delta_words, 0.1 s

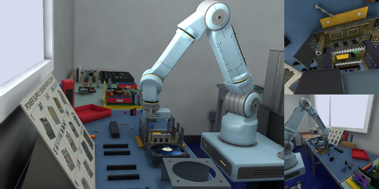R 50 371 1043, 2 100 0, 99 -2 16, 72. Base. Camera 411, 1 21 98, 100 -6 0

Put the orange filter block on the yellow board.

R up 1 near 1 B500500500
